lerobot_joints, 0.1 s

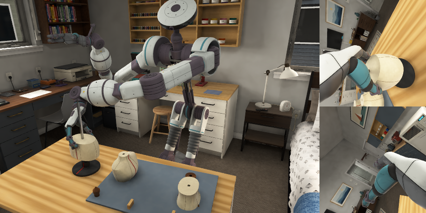R joints 31 52 27 137 -147 65 -60, 604 -449 673, 87 49 6, 49 -87 2, 119, tips 21 -14 152, 30 130 154, 6 130 155. L joints 99 -4 -98 70 43 -105 73, 750 -151 176, -10 52 -85, -98 -18 1, 104, tips 22 1 153, 30 -125 155, 6 -122 155. Torso joints 513. Camera 1344 821 754, -74 -57 -35, -60 80 -2
{"right_j1.pos": 31.5, "right_j2.pos": 52.5, "right_j3.pos": 27.2, "right_j4.pos": 136.8, "right_j5.pos": -146.9, "right_j6.pos": 64.9, "right_j7.pos": -59.7, "right_grip.pos": 100, "right_thumb_x.pos": 21.3, "right_thumb_y.pos": -13.6, "right_thumb_z.pos": 151.9, "right_index_x.pos": 29.9, "right_index_y.pos": 129.6, "right_index_z.pos": 153.6, "right_middle_x.pos": 5.8, "right_middle_y.pos": 130.3, "right_middle_z.pos": 154.5, "left_j1.pos": 98.7, "left_j2.pos": -4.2, "left_j3.pos": -98.1, "left_j4.pos": 70.0, "left_j5.pos": 43.3, "left_j6.pos": -104.8, "left_j7.pos": 73.3, "left_grip.pos": 88, "left_thumb_x.pos": 22.3, "left_thumb_y.pos": 1.4, "left_thumb_z.pos": 153.3, "left_index_x.pos": 29.6, "left_index_y.pos": -125.0, "left_index_z.pos": 154.7, "left_middle_x.pos": 6.1, "left_middle_y.pos": -121.5, "left_middle_z.pos": 154.9, "t1.pos": 512.6}

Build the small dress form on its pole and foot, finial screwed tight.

{"right_j1.pos": 31.6, "right_j2.pos": 52.6, "right_j3.pos": 27.3, "right_j4.pos": 136.9, "right_j5.pos": -146.8, "right_j6.pos": 64.9, "right_j7.pos": -59.7, "right_grip.pos": 100, "right_thumb_x.pos": 21.2, "right_thumb_y.pos": -13.5, "right_thumb_z.pos": 151.9, "right_index_x.pos": 30.0, "right_index_y.pos": 129.5, "right_index_z.pos": 153.6, "right_middle_x.pos": 5.7, "right_middle_y.pos": 130.2, "right_middle_z.pos": 154.5, "left_j1.pos": 98.6, "left_j2.pos": -4.3, "left_j3.pos": -98.2, "left_j4.pos": 69.8, "left_j5.pos": 43.3, "left_j6.pos": -104.6, "left_j7.pos": 73.6, "left_grip.pos": 75, "left_thumb_x.pos": 22.2, "left_thumb_y.pos": -17.3, "left_thumb_z.pos": 154.2, "left_index_x.pos": 29.1, "left_index_y.pos": -116.0, "left_index_z.pos": 156.9, "left_middle_x.pos": 6.4, "left_middle_y.pos": -115.3, "left_middle_z.pos": 155.2, "t1.pos": 512.4}
